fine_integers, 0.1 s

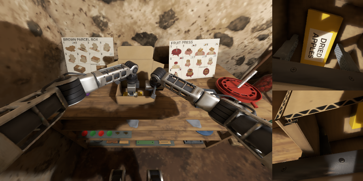R 565 -110 823, 36 0 -93, 0 100 0, 9. L 539 26 820, -1 0 -100, 100 0 -1, 80. Base. Head 0 45. Camera 121 0 1281, 71 0 -71, 0 -100 0
56548,-11027,82314,-7,27773,38,889,53923,2608,82019,-22178,-22197,78,7993,0,0,0,-11,7860

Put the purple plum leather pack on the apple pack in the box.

56437,-11065,81921,-12,27950,21,416,53959,2653,82029,-22179,-22201,75,7993,3,2,3,-4,7851
